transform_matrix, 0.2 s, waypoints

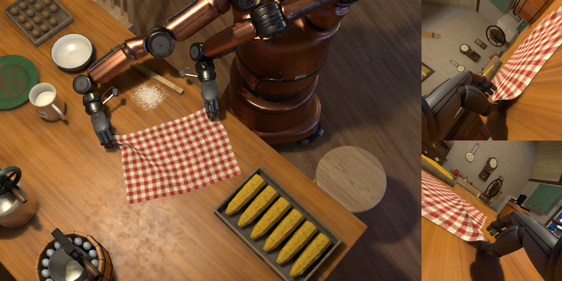R 448 -633 822, 47 36 -81, 84 10 53, 26, tips 12 20 104, 17 59 105, 3 58 105, -11 59 103. L 354 -296 822, 52 8 -85, -84 -13 -53, 26, tips 13 -20 105, 18 -59 105, 3 -58 105, -10 -59 102. Camera 1134 -296 2418, -39 0 -92, 3 100 -1
right matrix: -0.267 0.844 0.466 0.448 0.930 0.098 0.355 -0.633 0.254 0.528 -0.810 0.822; gripper: 0.026; thumb: 0.012 0.020 0.104; index: 0.017 0.059 0.105; middle: 0.003 0.058 0.105; ring: -0.011 0.059 0.103
left matrix: 0.155 -0.839 0.521 0.354 -0.988 -0.130 0.085 -0.296 -0.003 -0.528 -0.849 0.822; gripper: 0.026; thumb: 0.013 -0.020 0.105; index: 0.018 -0.059 0.105; middle: 0.003 -0.058 0.105; ring: -0.010 -0.059 0.102

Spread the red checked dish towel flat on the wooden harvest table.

right matrix: -0.234 0.857 0.459 0.446 0.942 0.083 0.326 -0.636 0.241 0.508 -0.827 0.826; gripper: 0.027; index: 0.018 0.060 0.105; middle: 0.004 0.058 0.105; ring: -0.011 0.058 0.103
left matrix: 0.158 -0.841 0.518 0.350 -0.987 -0.132 0.086 -0.297 -0.004 -0.525 -0.851 0.827; gripper: 0.027; index: 0.018 -0.059 0.107; middle: 0.003 -0.058 0.106
